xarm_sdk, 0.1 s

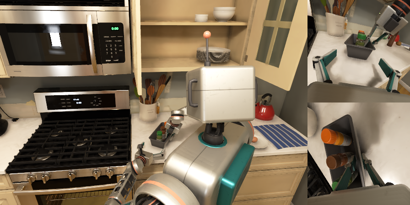R 488 -400 46, 36 -24 -90, -92 -23 -31, 22. L 503 -243 48, 24 -96 -12, -97 -24 0, 144. Camera -154 586 875, 56 -71 -43, -78 -63 1
right.set_servo_cartesian([487.5, -400.5, 46.1, -161.2, -17.6, -81.8])
right.set_gripper_position(133)
left.set_servo_cartesian([502.8, -242.9, 47.9, -179.2, -82.9, -76.8])
left.set_gripper_position(850)

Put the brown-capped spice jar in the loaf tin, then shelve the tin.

right.set_servo_cartesian([487.0, -402.4, 47.2, -160.4, -22.4, -83.6])
left.set_servo_cartesian([506.9, -259.4, 47.8, -179.1, -82.8, -76.9])
left.set_gripper_position(820)
